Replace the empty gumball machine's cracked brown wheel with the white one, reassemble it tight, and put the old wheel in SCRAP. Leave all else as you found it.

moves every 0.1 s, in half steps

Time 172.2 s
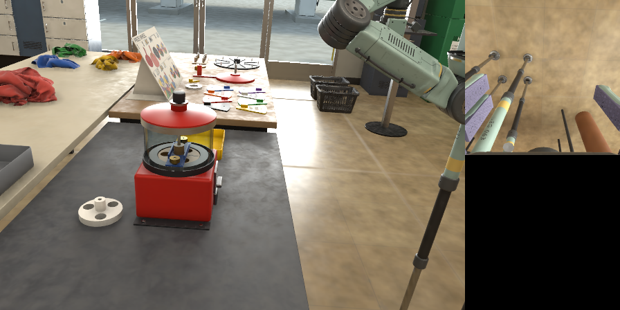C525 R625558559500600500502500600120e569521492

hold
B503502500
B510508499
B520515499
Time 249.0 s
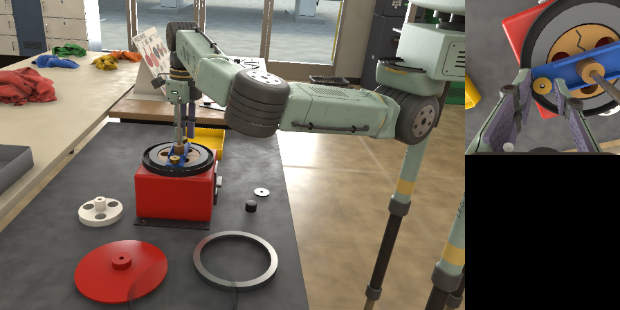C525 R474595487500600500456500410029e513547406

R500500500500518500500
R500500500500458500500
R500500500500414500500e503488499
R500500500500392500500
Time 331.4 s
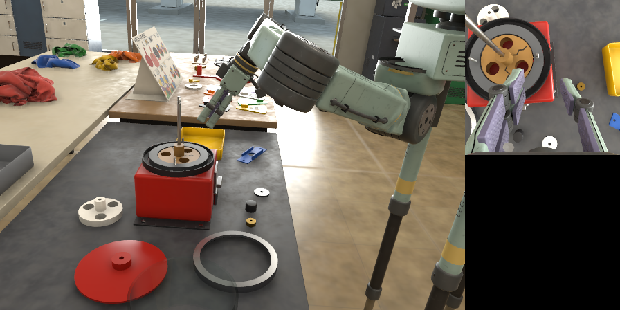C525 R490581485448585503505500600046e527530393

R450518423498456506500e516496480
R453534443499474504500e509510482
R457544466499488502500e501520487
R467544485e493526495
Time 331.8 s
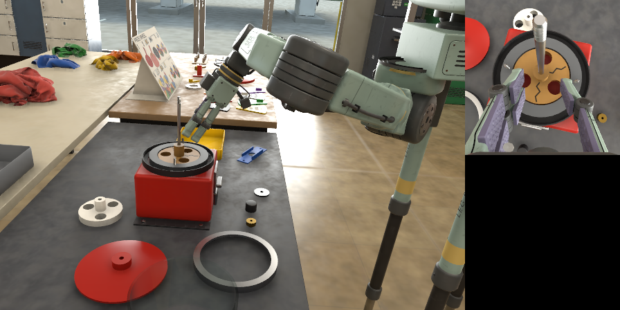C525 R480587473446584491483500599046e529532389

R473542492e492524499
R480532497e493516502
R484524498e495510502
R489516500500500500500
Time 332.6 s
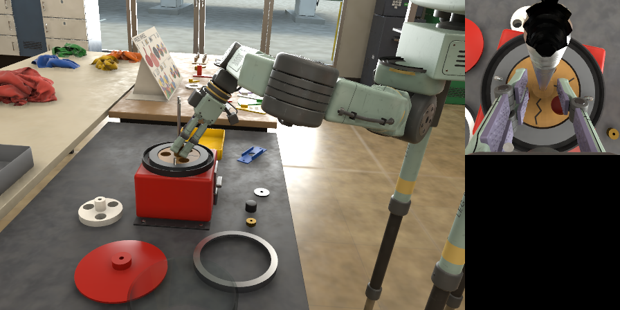C525 R474596471446584491483500599033e527537389

R500500500
hold
hold
R500484500
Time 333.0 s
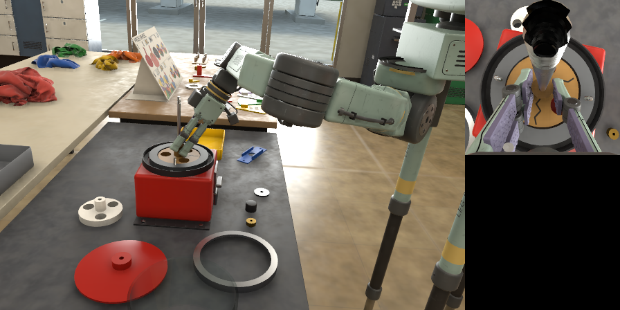C525 R474596471446584491483500599025e527537389

R500464500
R500436500
R500418500e515462501
R500402500e518454505
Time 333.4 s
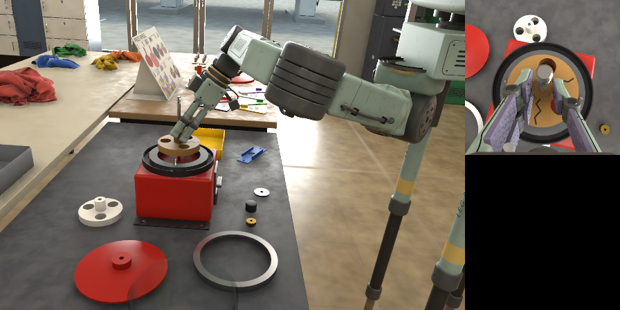C525 R474587471446584491483500599024e529532389

R502400501e506476507
R500400500e497494507
R500398500
R500404500
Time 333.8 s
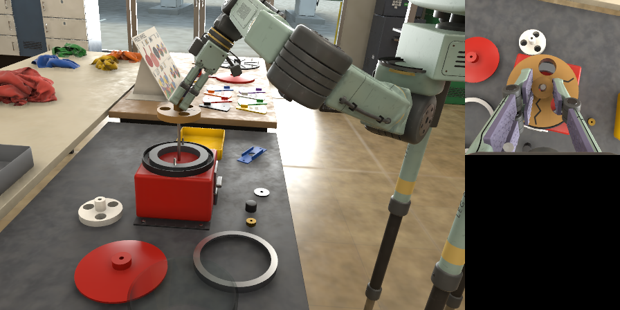C525 R475564471447584491483500599024e530528391

R502412501
R506434507
R515458517e502472516
R534478535e498472521
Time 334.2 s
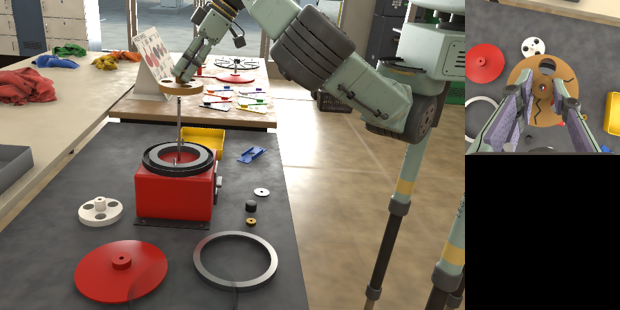C525 R476549473447584491483500599024e531521394

R551492550500504500500e494476528
R561514558500506500500
R563536559500508500500
R559564557500512500500
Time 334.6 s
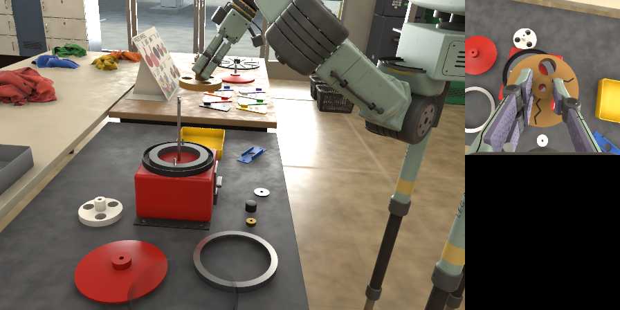C525 R488551484446583492486500599024e529518400

R559586557501516498500e473516526
R556602554501516498500e470520527
R551604550501516498500e468524528
R548606547501518498500
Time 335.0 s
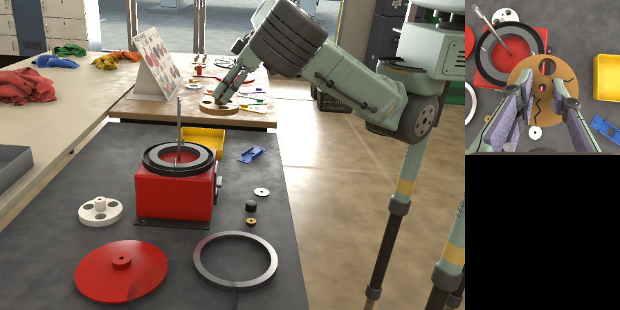C525 R499571495445584498497500600024e522521406

R547608544501518498500e450564541
R545606543500516500500e446572546
R547610546500516500500e452562557
R545610543500516500500e462548558
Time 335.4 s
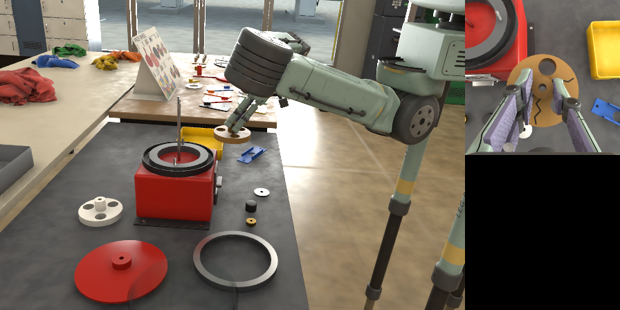C525 R508591503445584504508500600024e512534417

R542608540501514498500e468548561
R535602533501512498500e473548554
R527596523501508498500e478548545
R518578514e485542533
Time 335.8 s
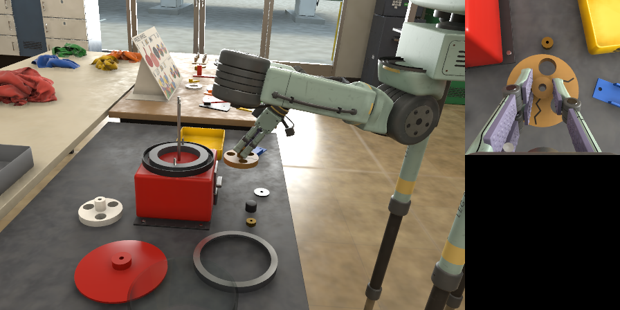C525 R516616511446584509518500598024e507544429

R509558505e491534522
R503540503e493524508
R500530500e497518507
R500522500
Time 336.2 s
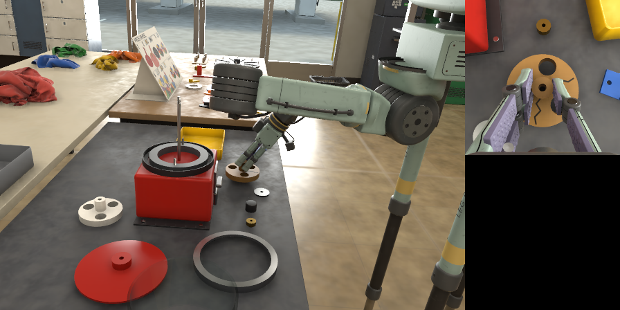C525 R518625512447584510518500598024e505549432

R500514500
R500508500
hold
hold
R498500499500500500521
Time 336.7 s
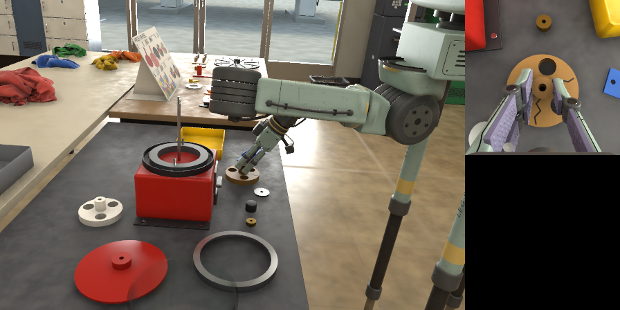C525 R518627512447584510518500598024e505551432

hold
hold
R502498501
R509486499
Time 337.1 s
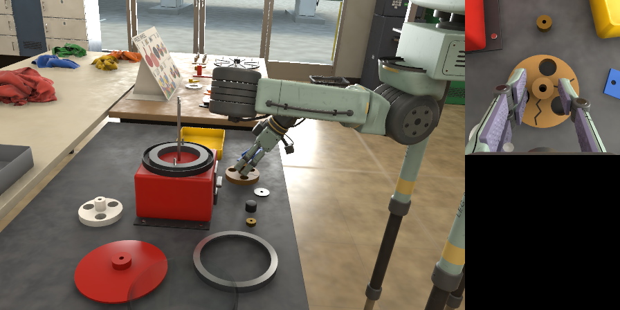C525 R518627512447584510518500598045e505551432

R519472496
R528456494e502476505
R533442493e504468506
R521432495500502500500e507462492
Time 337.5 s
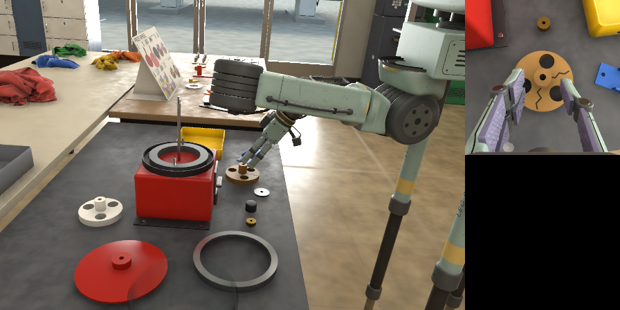C525 R523619511447584510518500598045e505546433

R500428494e513462477
R470420495500504500500e519460451
R444416495500508500500e526462433
R424412496500512500500
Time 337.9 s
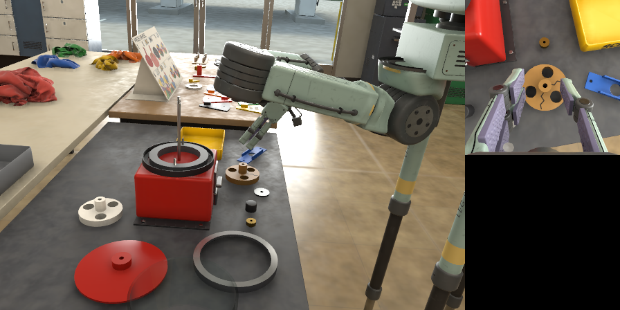C525 R518603510447584512521500598045e509538424

R413416497500516500500
R406418498499520502500
R405420497499522502500
R404424493502524501500e525502445
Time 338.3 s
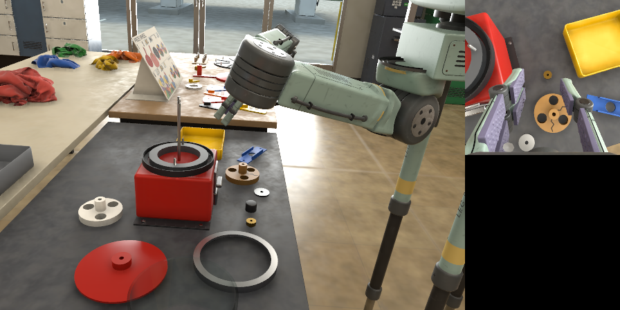C525 R500585510449584518534500594045e514536410

R403426484502526501500e525504452
R406432472501526503500e524508454
R409440463499524502500
R414454450499524502500
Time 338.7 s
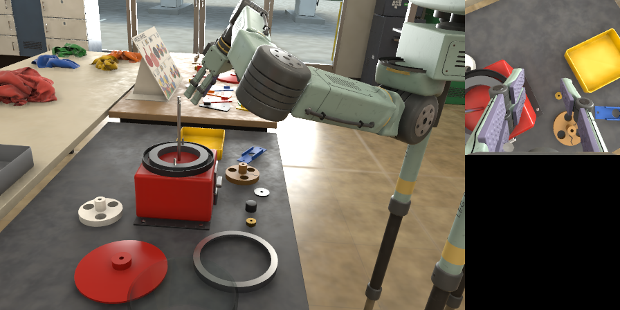C525 R480571505453584527550500586045e519538400

R423468438500522500500
R434486427502522501500
R438498416501522503500e531540448
R440518406499524502500e533548448
